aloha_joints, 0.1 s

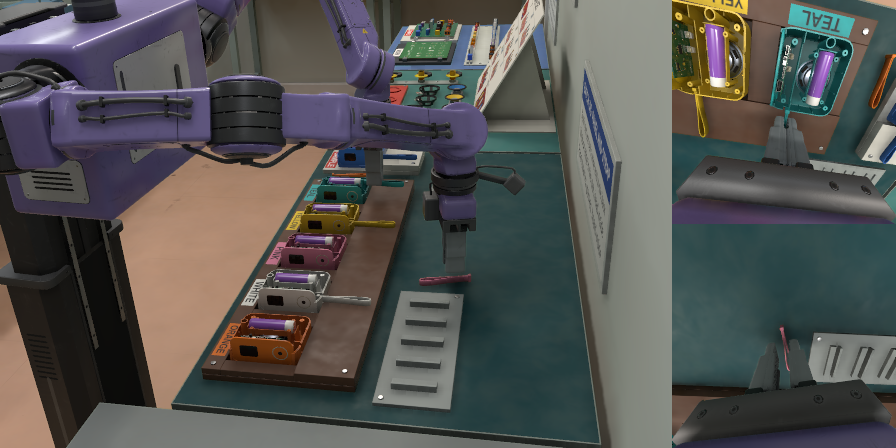R joints 92 -8 64 51 85 85 11, 560 65 39, -1 0 -100, 32 -95 0, 18. L joints 153 46 1 131 -61 -49 63, 371 310 63, 0 0 -100, -9 100 0, 4. Torso joints 732. Base. Camera 723 -953 618, -29 85 -44, 95 30 -6
[2.672, 0.799, 0.017, 2.283, -1.072, -0.860, 1.102, 0.05, 1.613, -0.139, 1.109, 0.884, 1.490, 1.481, 0.200, 0.19, 0.732, 0.000, 0.000, 0.000]

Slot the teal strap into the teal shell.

[2.661, 0.797, 0.018, 2.282, -1.085, -0.849, 1.109, 0.00, 1.609, -0.136, 1.107, 0.889, 1.486, 1.470, 0.206, 0.19, 0.732, 0.000, 0.000, 0.000]
